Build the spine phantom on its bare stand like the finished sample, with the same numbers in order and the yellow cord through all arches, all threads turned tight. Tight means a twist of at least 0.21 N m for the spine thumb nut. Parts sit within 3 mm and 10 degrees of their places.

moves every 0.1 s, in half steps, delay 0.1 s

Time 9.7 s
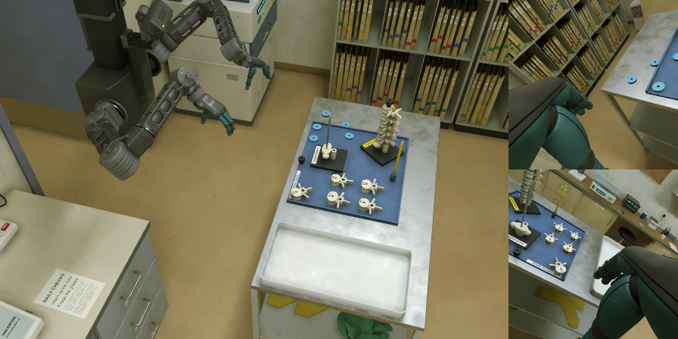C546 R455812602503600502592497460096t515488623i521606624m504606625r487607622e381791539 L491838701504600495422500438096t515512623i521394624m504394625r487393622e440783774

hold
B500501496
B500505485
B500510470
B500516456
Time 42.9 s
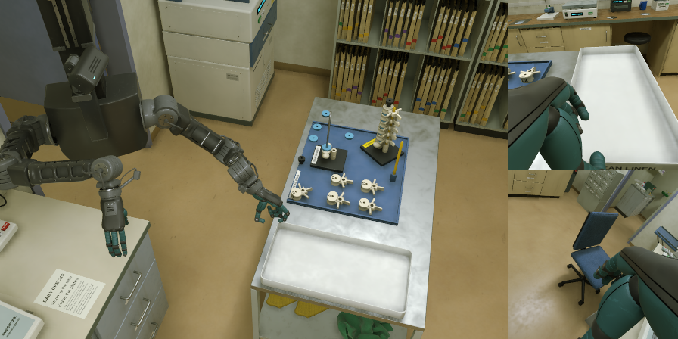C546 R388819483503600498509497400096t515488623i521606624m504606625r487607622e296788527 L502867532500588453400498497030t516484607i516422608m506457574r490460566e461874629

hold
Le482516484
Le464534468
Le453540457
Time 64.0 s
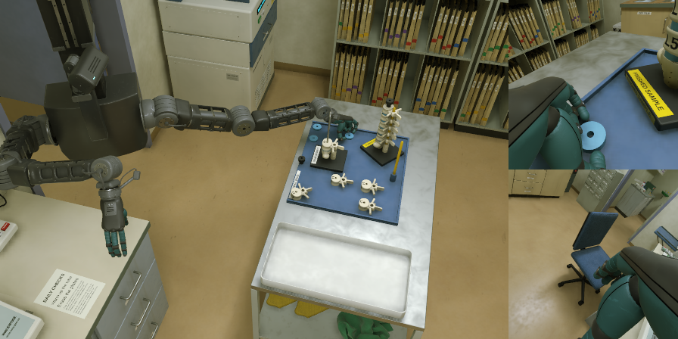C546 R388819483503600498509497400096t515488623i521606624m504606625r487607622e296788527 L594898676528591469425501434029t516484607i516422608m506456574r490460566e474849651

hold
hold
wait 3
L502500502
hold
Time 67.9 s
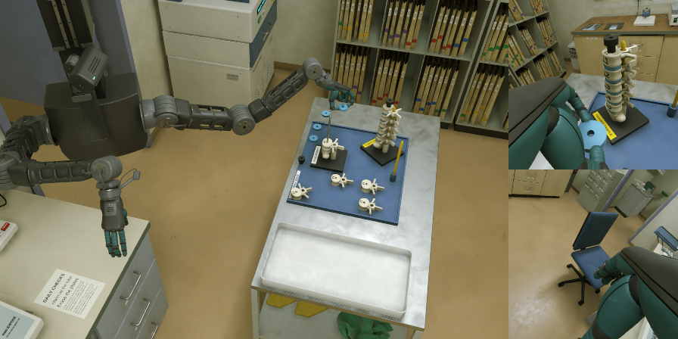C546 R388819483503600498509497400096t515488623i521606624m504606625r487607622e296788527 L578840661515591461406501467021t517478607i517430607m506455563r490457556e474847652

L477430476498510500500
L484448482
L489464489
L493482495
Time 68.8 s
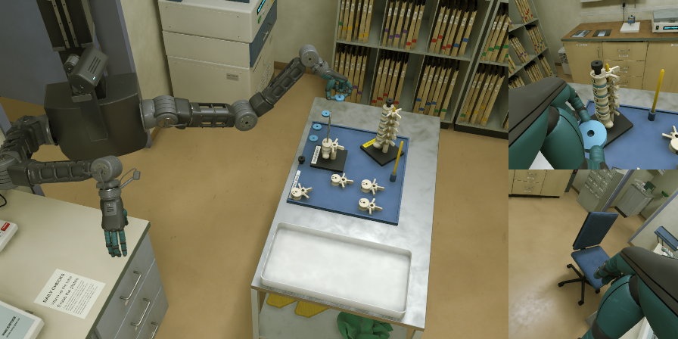C546 R388819483503600498509497400096t515488623i521606624m504606625r487607622e296788527 L573828656513591460404501471021t517478607i517430607m506455563r490457556e476842652

L475506460
L471506453
L470506451498502502500
L471504455e486526502
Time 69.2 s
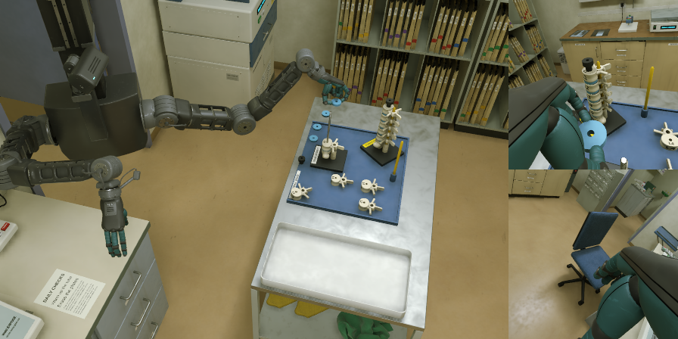C546 R388819483503600498509497400096t515488623i521606624m504606625r487607622e296788527 L568829648513591460404501471021t517478607i517430607m506455563r490457556e474849650

L478506466
L486508479
L495506491
L500506496
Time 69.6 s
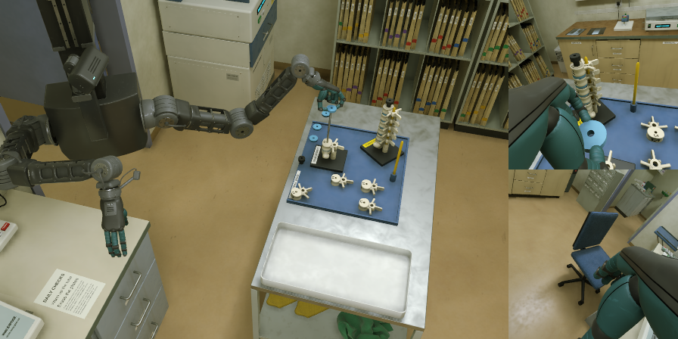C546 R388819483503600498509497400096t515488623i521606624m504606625r487607622e296788527 L564830641512591459404500471021t517478607i517430607m506455563r490457556e472853651

L500506500
L500508502
L500510500
L500510500
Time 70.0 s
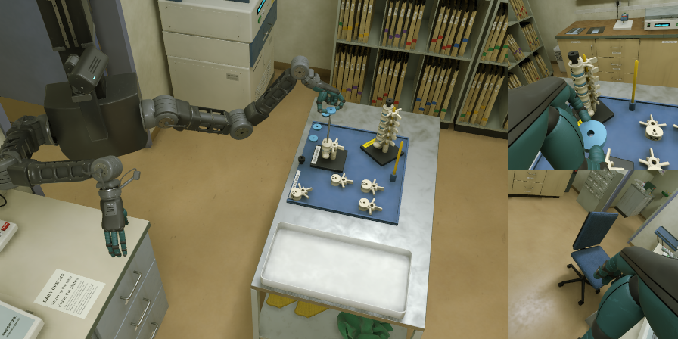C546 R388819483503600498509497400096t515488623i521606624m504606625r487607622e296788527 L564832641512590459404500472021t517478607i517430607m506455563r490457556e472854650

hold
hold
hold
L500510500
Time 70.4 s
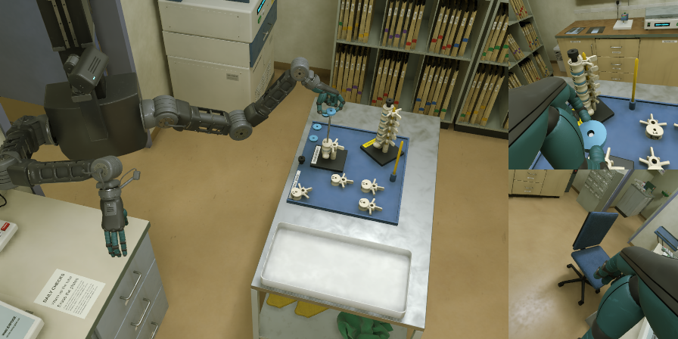C546 R388819483503600498509497400096t515488623i521606624m504606625r487607622e296788527 L564833641512590459404500472021t517478607i517430607m506455563r490457556e471854650

L498524500
L498546500
L500560500
L500574500
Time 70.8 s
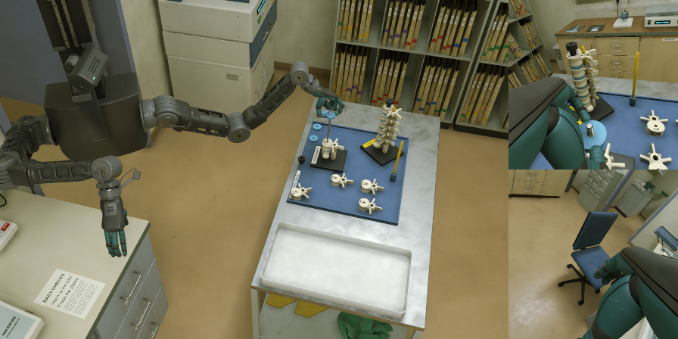C546 R388819483503600498509497400096t515488623i521606624m504606625r487607622e296788527 L564841641512590459404500472021t517478607i517430607m506455563r490457556e468860650

L500578500
L500582500
L500582500
L500580500e466538500
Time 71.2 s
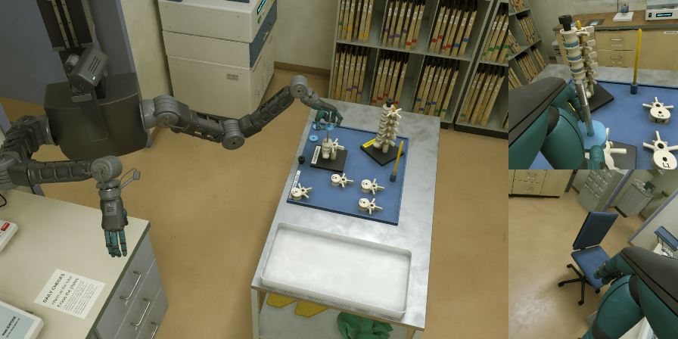C546 R388819483503600498509497400096t515488623i521606624m504606625r487607622e296788527 L564858641512590459404500472021t517478607i517430607m506455563r490457556e462869649

L500574500e468532502
L500558502
L500540500
L500526500
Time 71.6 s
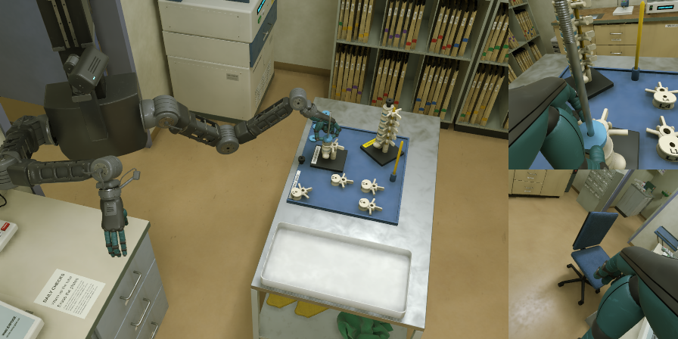C546 R388819483503600498509497400096t515488623i521606624m504606625r487607622e296788527 L564871641512590459404500472021t517478607i517430607m506455563r490457556e456874649

L500518500
hold
hold
hold
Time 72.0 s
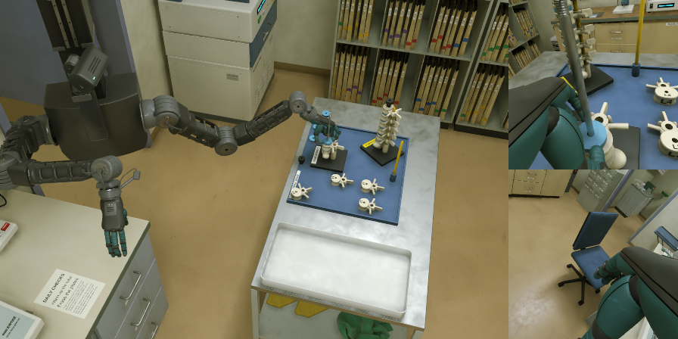C546 R388819483503600498509497400096t515488623i521606624m504606625r487607622e296788527 L564873641512590459404500472021t517478606i517430607m506455563r490457556e456875649

Lt500496499i501504499
Lt500501500i500501500
Lt500502500i500498500
Lt498504500i499496500
Lt498506501i499493500m500501503r500501502
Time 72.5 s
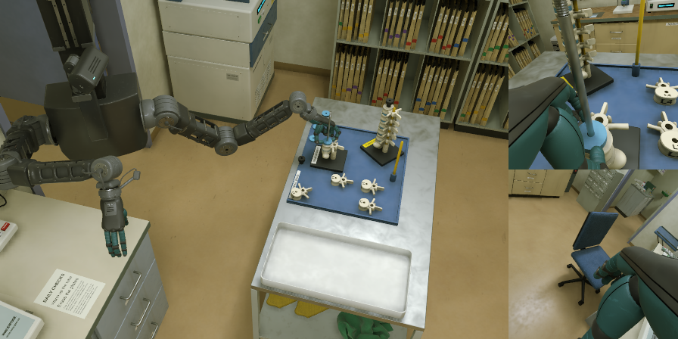C546 R388819483503600498509497400096t515488623i521606624m504606625r487607622e296788527 L564873641512590459404500472023t517480607i517428608m506455563r490457556e456875649

Lt498506501i499493500m500501507r500501505
Lt500503500m500501508r500501506
Lt501500499i500499500m500501507r500501506
L498496504i500501500m500500505r500501505
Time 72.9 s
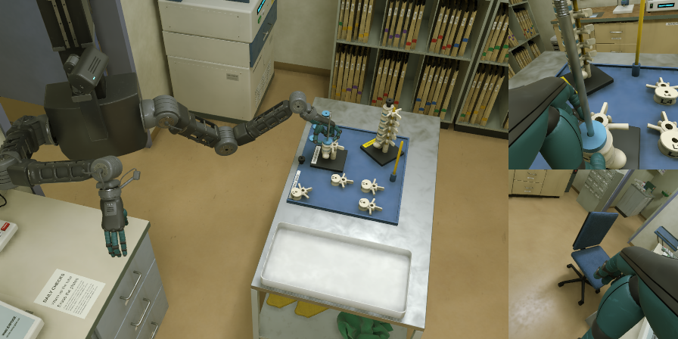C546 R388819483503600498509497400096t515488623i521606624m504606625r487607622e296788527 L564873641512590459404500472031t515485607i516421607m506456569r490459560e456875649

L497488512t500499500
L494480521
L493474527m500500501r500500501
L490468535
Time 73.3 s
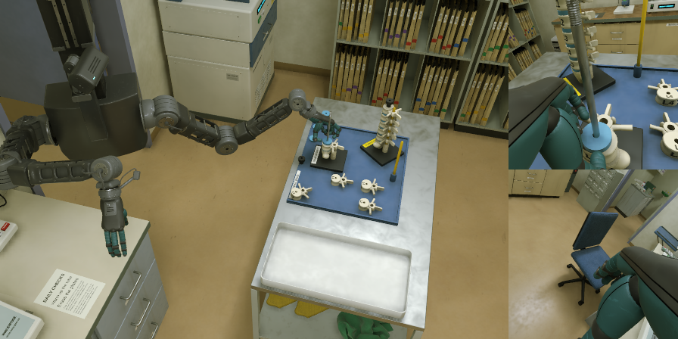C546 R388819483503600498509497400096t515488623i521606624m504606625r487607622e296788527 L563871644512590459404500472030t516484607i516422608m506457574r490460565e456874649

L487460548
L485460548
L488468538
L492480523
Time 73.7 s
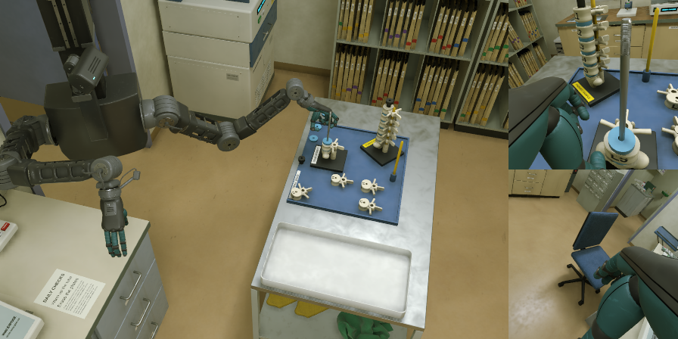C546 R388819483503600498509497400096t515488623i521606624m504606625r487607622e296788527 L560863654512590459404500472030t516484607i516422608m506457574r490460566e458871653

hold
L500498502
hold
hold
Lt500500501i500499502m500500501
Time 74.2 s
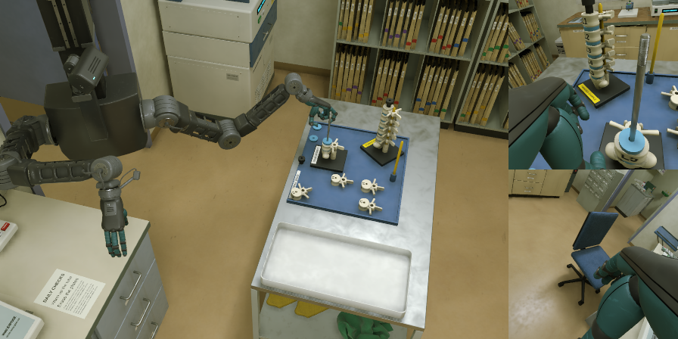C546 R388819483503600498509497400096t515488623i521606624m504606625r487607622e296788527 L559861656512590459404500472030t516484607i516422608m506457574r490460566e458870654

Lt501504507i500493510m500499511
Lt502513515i502483516m499485535
Lt498523514i505477513m499463546
Lt499522508i507482506m501443536
Li506492501m501458517
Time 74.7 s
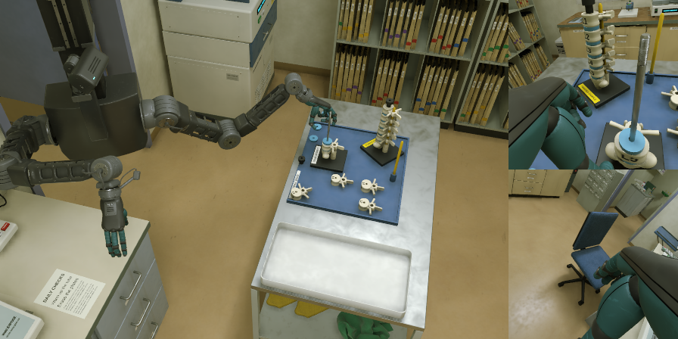C546 R388819483503600498509497400096t515488623i521606624m504606625r487607622e296788527 L559861656512590459404500472059t517497622i518404624m505443610r490460566e458870654

Lt500505500i503497500m501474502
Lt499503500m500488500
Lm500493499
hold
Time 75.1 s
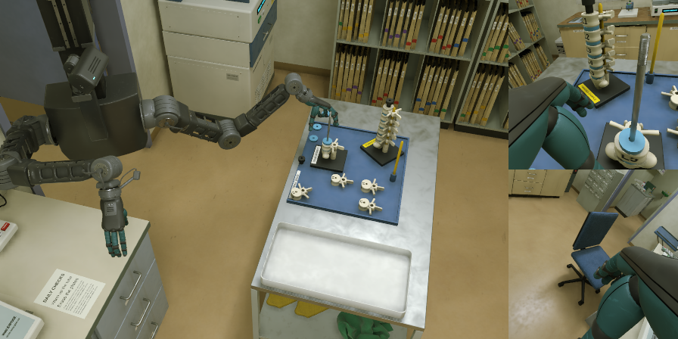C546 R388819483503600498509497400096t515488623i521606624m504606625r487607622e296788527 L559861655512590459404500472096t515512623i523394624m506395626r490460566e458870654

hold
L483498492500498500500t500489501i500515501m500511500
L464496480500494498500t500484501m500512500
L443494462498488498500t500485501i500513500m500512500
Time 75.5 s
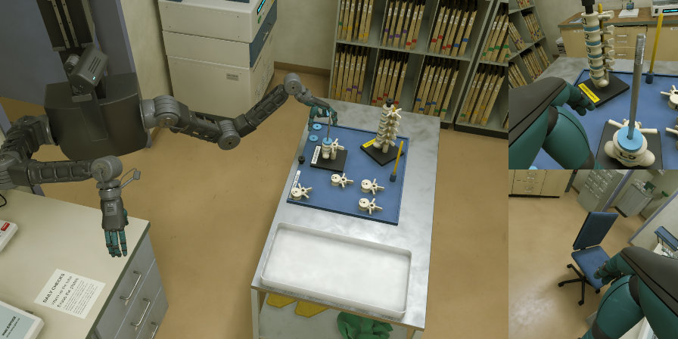C546 R388819483503600498509497400096t515488623i521606624m504606625r487607622e296788527 L556860654514590459405501470083t515502624i523407626m506403625r490460566e456873653

L432494447498484500500t500495500
L436498431496478500500t500496500i501504500m500505500
L451504419496472498500m500505500e460538468
L476512414494466499500t500494500i500502500m500501500e472530465
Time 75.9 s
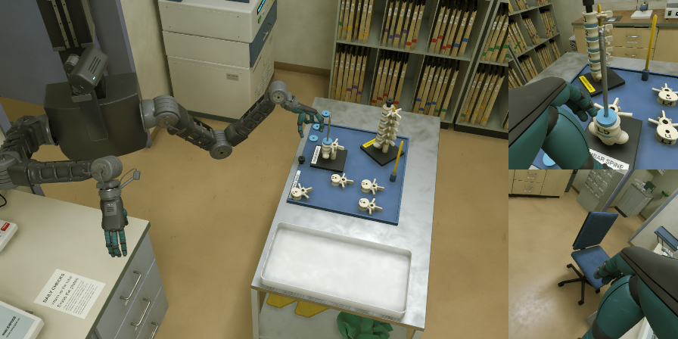C546 R388819483503600498509497400096t515488623i521606624m504606625r487607622e296788527 L544860640521589460411501455068t515495624i524412625m506410625r490460566e447882647

L503518415494464499500t500499500m500502500e488518461
L531522416494464497500e505506457
L551524420496464496500
L568530426496464496500
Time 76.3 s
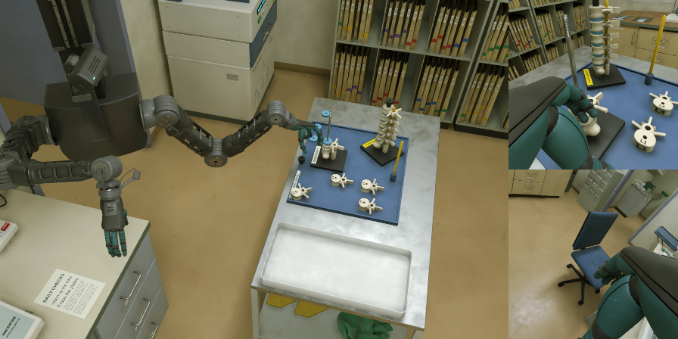C546 R388819483503600498509497400096t515488623i521606624m504606625r487607622e296788527 L547864625532587463424500435066t515493624i524413625m506412625r490460566e446884640

L581530433497466494500
L588532442497468494500
L593532449498470496500e551460456
L596534455498472496500e556450460
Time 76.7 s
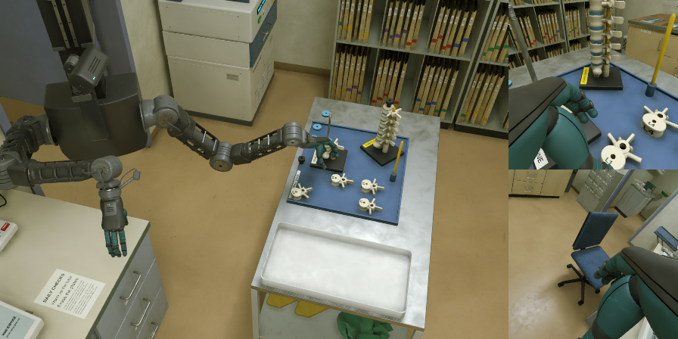C546 R388819483503600498509497400096t515488623i521606624m504606625r487607622e296788527 L565870611543585470442501419066t515493624i523413625m506412625r490460566e454880630

L598534461498474496500
L591536468498476496500
L580534477498480496500
L561528489498486496500
